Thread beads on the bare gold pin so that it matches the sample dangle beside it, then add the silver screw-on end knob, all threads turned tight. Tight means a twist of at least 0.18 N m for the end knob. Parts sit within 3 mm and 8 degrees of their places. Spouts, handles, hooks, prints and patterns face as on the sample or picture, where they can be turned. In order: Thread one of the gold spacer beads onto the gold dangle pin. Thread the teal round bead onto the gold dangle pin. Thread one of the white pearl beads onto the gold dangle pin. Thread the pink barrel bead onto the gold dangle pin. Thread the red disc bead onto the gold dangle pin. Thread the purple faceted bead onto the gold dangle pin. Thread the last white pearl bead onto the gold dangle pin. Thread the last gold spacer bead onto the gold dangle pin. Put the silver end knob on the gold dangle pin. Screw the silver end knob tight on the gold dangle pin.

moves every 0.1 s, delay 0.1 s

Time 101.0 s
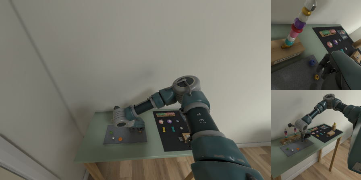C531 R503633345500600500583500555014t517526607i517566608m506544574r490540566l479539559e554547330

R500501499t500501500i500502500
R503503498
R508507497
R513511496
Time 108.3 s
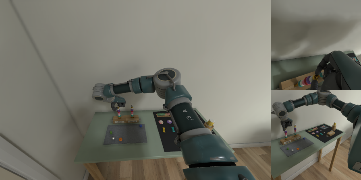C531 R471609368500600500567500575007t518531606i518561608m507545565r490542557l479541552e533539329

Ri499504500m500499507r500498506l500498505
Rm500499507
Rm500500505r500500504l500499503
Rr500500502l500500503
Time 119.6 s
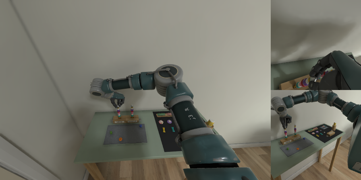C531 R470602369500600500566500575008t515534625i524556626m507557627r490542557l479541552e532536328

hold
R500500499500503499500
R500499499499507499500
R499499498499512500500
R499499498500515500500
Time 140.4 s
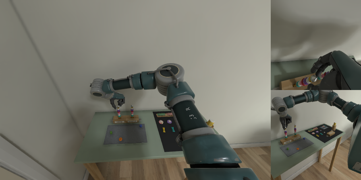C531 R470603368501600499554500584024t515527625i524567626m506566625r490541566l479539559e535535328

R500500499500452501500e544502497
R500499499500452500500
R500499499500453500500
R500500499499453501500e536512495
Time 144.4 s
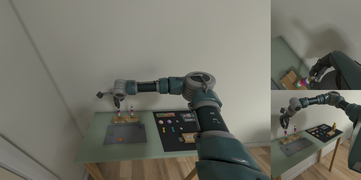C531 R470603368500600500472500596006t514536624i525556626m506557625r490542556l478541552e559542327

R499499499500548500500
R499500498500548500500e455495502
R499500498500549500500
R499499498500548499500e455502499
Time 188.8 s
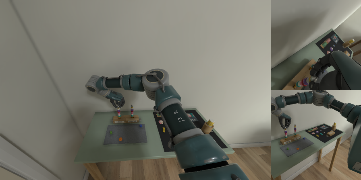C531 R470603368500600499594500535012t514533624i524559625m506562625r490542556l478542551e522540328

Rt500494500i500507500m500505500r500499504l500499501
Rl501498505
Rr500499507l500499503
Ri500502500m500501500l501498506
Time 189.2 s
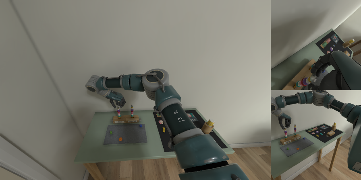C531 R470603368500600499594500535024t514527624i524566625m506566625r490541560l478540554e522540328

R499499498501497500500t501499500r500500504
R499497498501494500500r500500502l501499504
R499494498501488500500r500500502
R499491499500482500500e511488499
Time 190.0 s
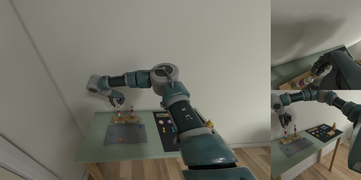C531 R470599368500600500575500566025t515527624i524567625m506567625r490541566l479539559e528534327

R499497499501494500500
hold
R500499498500500500500
hold
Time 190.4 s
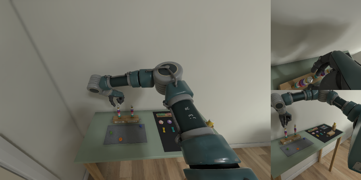C531 R470598368500600501570499572025t515527624i524567625m506567625r490541566l479539559e531533327

R500500499
R499500499
Rt500499500i500501501
Rt500493502i499509503m499494496
Rt500480502i497522502m499482481
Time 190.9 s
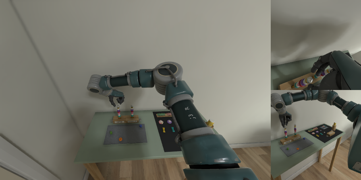C531 R470598368500600500570500572026t515526624i524567625m506567625r490541566l479539559e531533327

Rt500469500i494531499m499478464
Rt500469497i495529496m500485461
Ri494518496m501494469
Rt500489498
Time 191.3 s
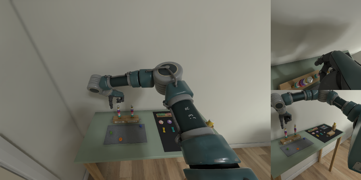C531 R470598368500600500570500572058t515498625i519598626m505545591r490541566l479539559e531533327

Rm501499492
hold
Rm500500499
hold
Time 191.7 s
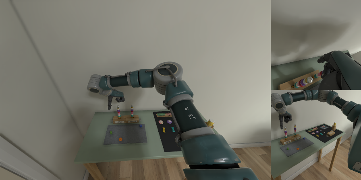C531 R470598368500600500570500572072t515488623i515605624m506543574r490541566l479539559e531533327

R500499499500498500500t500510502i500489502
R500500499500495500500t500516502i500483502
R500500499500489500500t500516501i500483501
R500501498500482500500t500511500i500488500
R500501498500476500500t500509500i500488500e520498500
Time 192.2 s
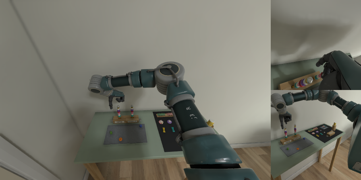C531 R470598368500600500564500577050t515501625i516590626m506544574r490541566l479539559e533533327

R500501499500474500500t500512500i500487500
R500501499500473500500t500512500i500488500
R500502499500472500500t500510500i500488500e526501499
R500502499500472500500t500509500i500495500
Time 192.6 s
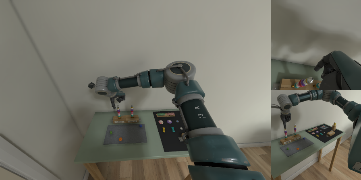C531 R470598368500600500532500595030t515514625i516575625m506544574r490541566l479539559e542532327

R500502499500472500500t500509500i500495500
R500502499500473500500t501507498i501491498m500500499
R501502499500473501500t500501500i499498500m500500499e525506497
R501502499500472501500t500502500i500498500m500499500
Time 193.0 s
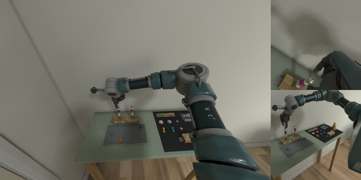C531 R470600368501600500492500600016t515525624i516567625m506544574r490541566l479539559e553534327

R501502499500472500500t501515497i501488497m500500498r500500498l500500499
R500502499500473500500t500501500i500501500m500500501r500499500l500500501
R500502500500473500500t499499500r500500501
R500501500500472500500l500500501e514508498
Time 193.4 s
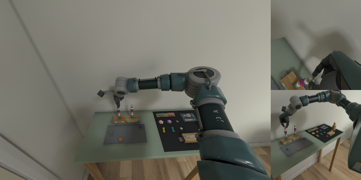C531 R470600368500600500453500588002t516533623i516558624m506543573r490540565l479539559e562537326

R500502499500472500500i499504501
R500502499500472500500
R500502499500472500500t500499500
R500502499500472500500
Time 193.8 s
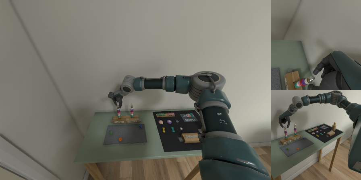C531 R470602369500600500422500563013t515527624i515567626m506544575r490540566l479539560e567541325

R500502499500472500500
R500502499500472500500
R500502498500473500500
R499501498500477500500e493511503
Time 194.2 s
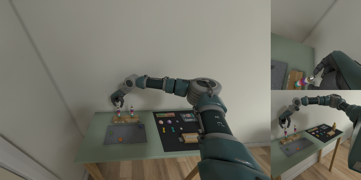C531 R471603369500600500404500527014t515526624i515567626m506544575r490540566l479539560e567548326

R499500498500483500500
R500500499500490500500
hold
hold
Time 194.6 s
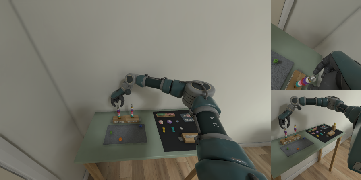C531 R471603369500600500400500502014t515526624i515567626m506544575r490540566l479539560e564551327

hold
R499499498501500500500
R499499497
hold
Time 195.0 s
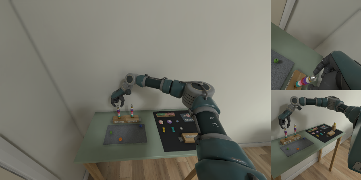C531 R471603369500600500400500501014t515526624i515567626m506544575r490540566l479539560e564552327

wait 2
Rt500504500i500494500
hold
Ri500494500
Rt500504501i501494500
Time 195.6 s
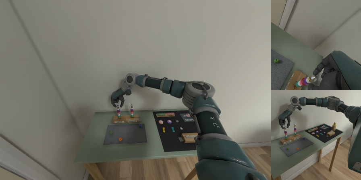C531 R471603369500600500400500501010t515529624i515563626m506544575r490540566l479539560e564552327

Rt500503500i501494500
Rt500504500i501493500
Rt501508498i501492497m500500499r500500499
Rt502524491i504477489m500500497r500500497l500500498
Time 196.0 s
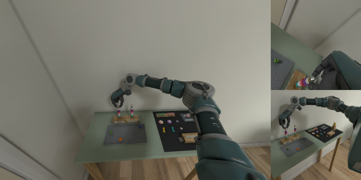C531 R471603369500600500400500501005t515531625i516559626m506544575r490540566l479539560e564552327

Rt505538482i508465479l501500497
Rt506542477i508462475m500500497r500500497
Rm500500497r500500497l501501497
Ri508462476m500500497
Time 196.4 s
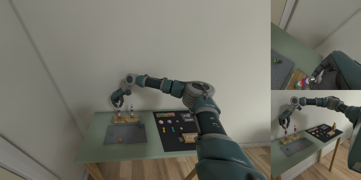C531 R471603368500600500400500501001t514533624i516556625m506544572r490540564l479539558e564552327

R500499499t507540478m500500497r500500497l500500498
Rm500500497r500500497l500500498
hold
Rm500500497r499501497l500501498
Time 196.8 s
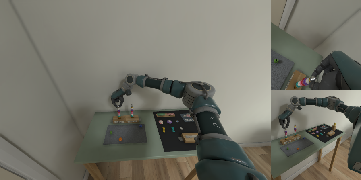C531 R471603369499600500400499501001t514534624i516557625m506544568r491540560l479540555e565552327

hold
R500499498500502499500m500500497l500501498
R500499498500505498500
R499499499500509498500t508540478m500501498r500501498l500501498
R499499499501514499500
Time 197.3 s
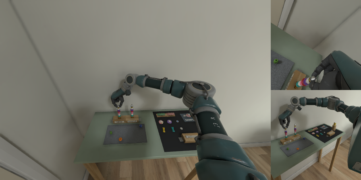C531 R471603368500600500400500505001t514534624i516557625m506544564r490541557l478541552e565551327

R500499499501517500500
R500499499501517500500e504488497
R500499499500517500500
R499499498500517499500
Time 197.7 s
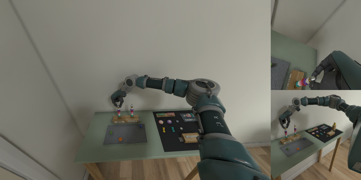C531 R471603369500600500404500527002t514534624i516557625m506545563r490542556l478542551e567547326

R499499498500518499500
R499499498501518500500
R499499499501517500500
R500499499500517500500
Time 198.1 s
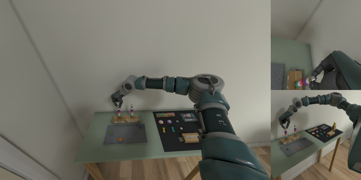C531 R470603369501600500413500550002t514534624i517557625m506545563r490542556l478542551e567543325

R499499499500518499500e493489500
R499499498500518499500
R499499498500515500500
R499499498500511500500
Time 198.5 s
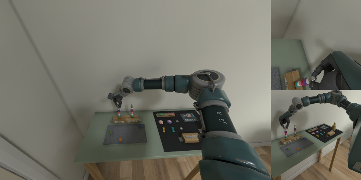C531 R470603369501600500429500570002t514534624i517557625m506545563r490542556l478542551e565539325

R500499499500507500500
Rt510540478i508462476m500500499r500501500
R500499499500501499500
hold
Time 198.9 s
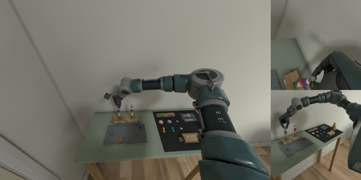C531 R470603369500600500437500577002t513534624i517557625m506545563r490542556l478542551e564538325

hold
R499499498500503500500
R499499498500507501500
R499499498500512501500
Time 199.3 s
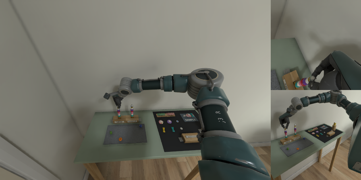C531 R470603369501600500438500579002t516534624i516557625m507545562r490543556l478542551e564538325

R499499498500515500500
R499499498500517499500e488494502
R499499498500518500500
R499499498500518500500
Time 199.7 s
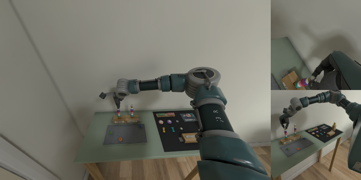C531 R470603369500600500455500589002t517534624i516557625m507545562r490543556l478542551e561537326

R500499499500517500500
R500499499500517499500e484495502
R499499498500517499500
R499499498500517499500
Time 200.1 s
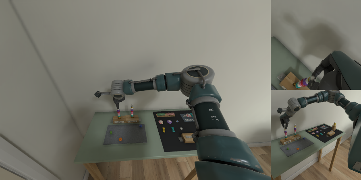C531 R470603369500600500479500598002t517534624i516557625m507545562r490543556l478542551e555535326

R499499498500517500500
R499499498500517500500
R499499498500517500500
R499499498500514500500e485498501
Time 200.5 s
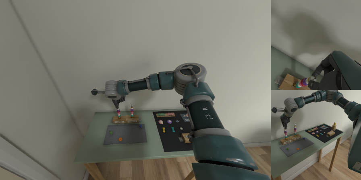C531 R470603369500600500504500600002t516534624i516557625m507545562r490543556l478542551e549534327

R499499498500510499500
hold
R500499498500501500500t506540478
hold
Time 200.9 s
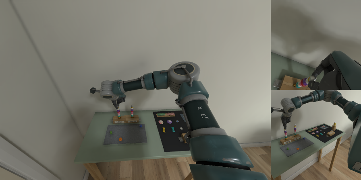C531 R470603369501600500519500598002t516534624i516557625m507545562r490543556l478542551e545533327

hold
R499499499
R499499499500501500500
R499499498500503500500
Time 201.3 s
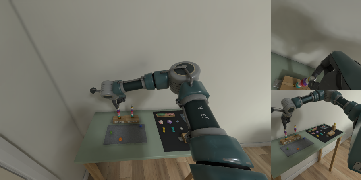C531 R470603369500600500519500598002t516534624i516557625m507545562r490543556l478542551e545533327

R499499498500505500500
R499499499500506500500
R500499499500505500500
R500499499500503500500
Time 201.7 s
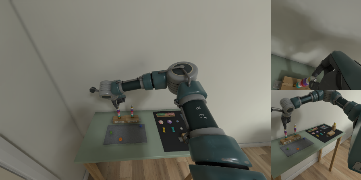C531 R470603369500600500526500597002t515534624i516557625m507545562r490543556l478542551e543533327

hold
hold
R499499498500503500500
R499499498500505500500
R499499498500506500500
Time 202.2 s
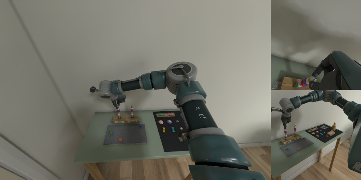C531 R470603369500600500529500596002t515534624i516557625m507545562r490543556l478542551e542533328

R500499498500506500500
hold
hold
hold
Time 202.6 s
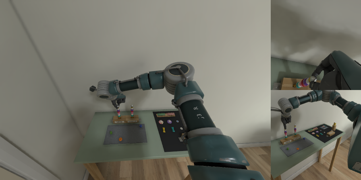C531 R470603368500600500536500593001t513534624i516557625m507545562r490543556l478542551e541533328

hold
R499499499500503500500
R499499499499505501500
R499499498499506500500
R500499498500506500500
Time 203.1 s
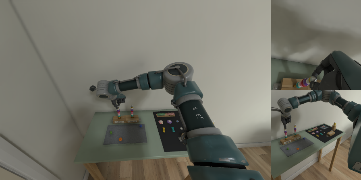C531 R470603369500600500539500592001t513534624i516557625m507545562r490543556l478542551e540534328

Rt511540478
hold
hold
hold
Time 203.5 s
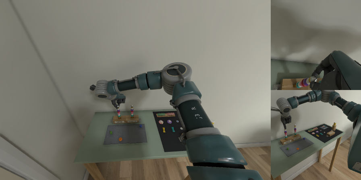C531 R470603368500600500544500590001t512534624i516557625m507545562r490543556l478542551e539534328

R499499498500503500500e495497499
R499499498500505499500e492498499
R499499498500506499500
R499499499499506500500
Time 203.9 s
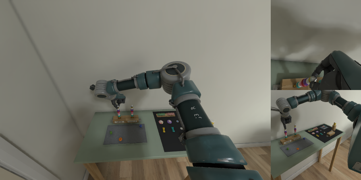C531 R470603368500600500547500588001t513534624i516557625m507545562r490543556l478542551e537533328

Rt512540478
hold
hold
hold
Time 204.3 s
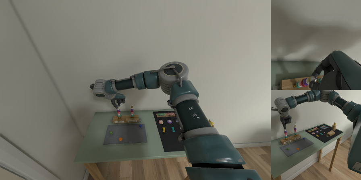C531 R470603369500600499551500586002t514534624i516557625m507545562r490543556l478542551e536533328

hold
R499499498501503500500
R499499498501505500500
R499499498501506500500
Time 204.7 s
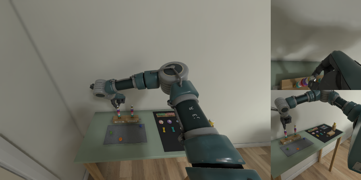C531 R470603368500600500552500585002t517534624i516556625m507545562r490543556l478542551e536533328

R500499499500506500500
hold
hold
hold
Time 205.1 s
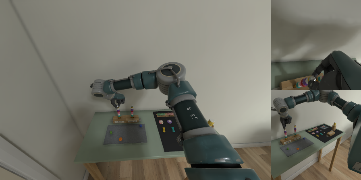C531 R470603369500600500558500581002t518534624i516556625m507545562r490543556l478542551e534534328

R499499498500503500500
R499499498500506500500
R499499498500506500500t506540478
R500499499500506500500
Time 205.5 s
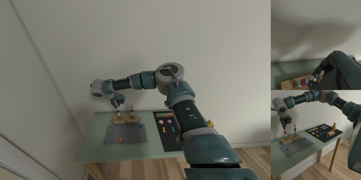C531 R470603368500600500562500578002t518534624i516556625m507545562r490543556l478542551e533534328

hold
hold
hold
R499499499500503500500
R499499499499505501500
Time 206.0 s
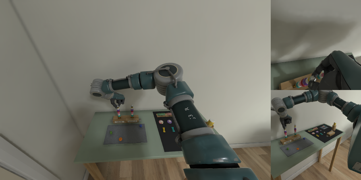C531 R470603368500600500565500576002t517534624i516556625m507545562r490543556l478542551e532534328

R499499498499506501500
R500499498500506500500
hold
hold
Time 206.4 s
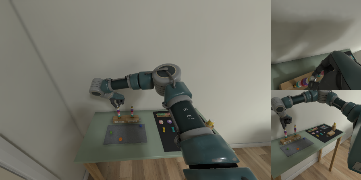C531 R470603368500600500571500570002t516534624i516556625m507545562r490543556l478542551e530535328

hold
R499499498500504500500
R499499498500509500500
R499499498500513500500e488502499
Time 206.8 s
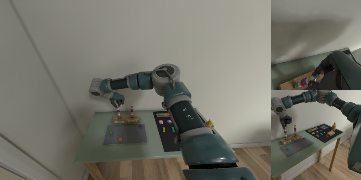C531 R470603368500600500573500568002t517534624i516556625m507545562r490543556l478542551e530535328

R499499499500517500500
R499499499500519500500
R499499498500518500500
R500499498500515500500
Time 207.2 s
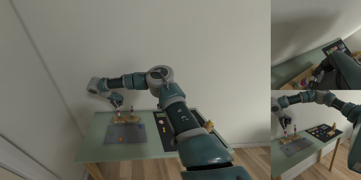C531 R470603368500600500587500550002t516534624i516556625m507545562r490543556l478542551e524537327

R500499499500496500500
hold
Rt506540478
hold
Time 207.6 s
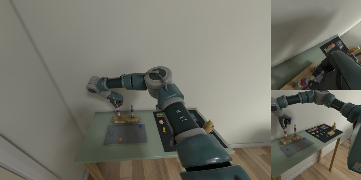C531 R471603368500600500588500547002t518534624i516556625m507545562r490543556l478542551e524537327

hold
hold
hold
R499499498500504500500
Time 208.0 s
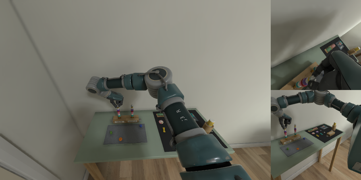C531 R470603368500600500588500548002t518534624i516556625m507545562r490543556l478542551e524537327

R499499498501507500500t504540478
R499500498501509500500
R500499499500509500500
hold
